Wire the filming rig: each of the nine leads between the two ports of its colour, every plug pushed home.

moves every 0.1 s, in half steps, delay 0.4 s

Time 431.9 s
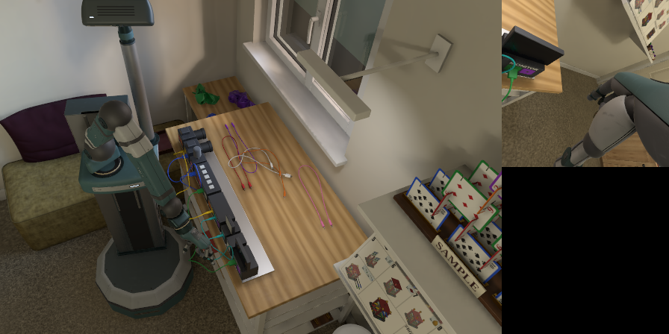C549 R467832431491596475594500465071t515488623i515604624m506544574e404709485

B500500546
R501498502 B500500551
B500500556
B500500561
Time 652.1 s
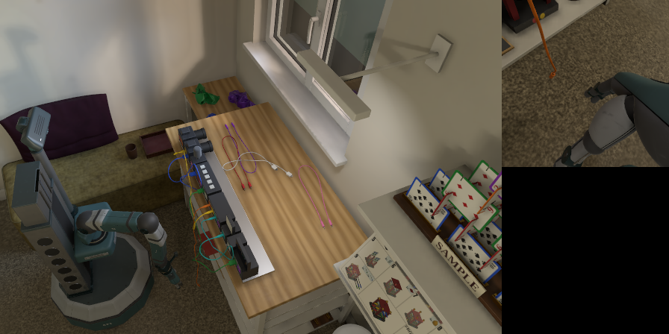C549 R413999508491587549551546427096t515487623i524606624m506606625e398888502

hold
hold
hold
hold
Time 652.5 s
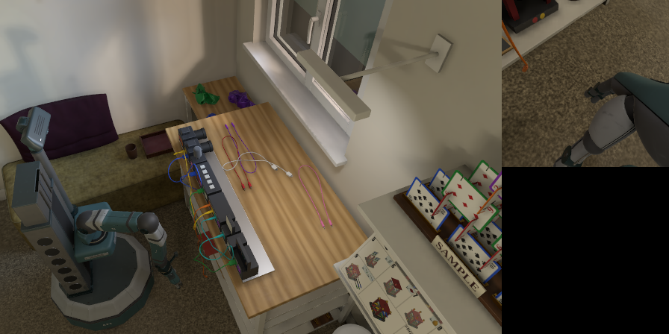C549 R413999508491587549551546427096t515487623i524606624m506606625e398888502

hold
hold
hold
hold
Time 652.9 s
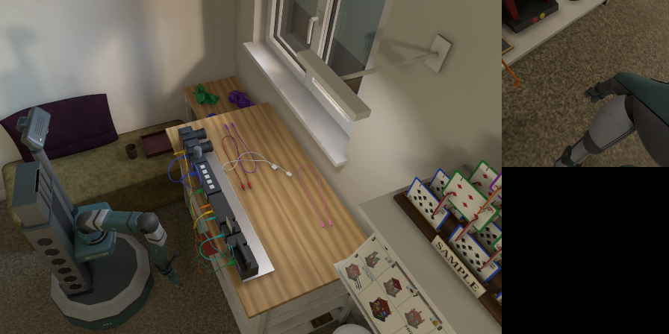C549 R413999508491587549551546427096t515487623i524606624m506606625e398888502

hold
hold
hold
hold
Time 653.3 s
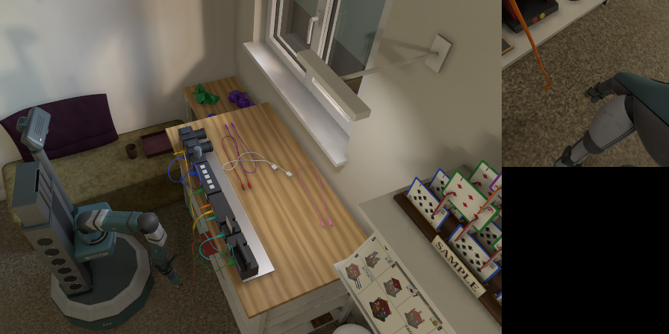C549 R413999508491587549551546427096t515487623i524606624m506606625e398888502

hold
hold
hold
hold
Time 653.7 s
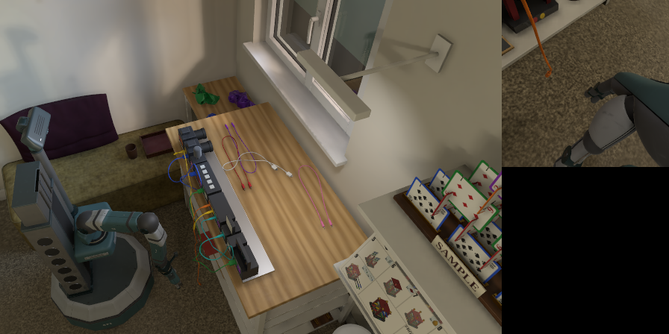C549 R413999508491587549551546427096t515487623i524606624m506606625e398888502

hold
hold
hold
hold
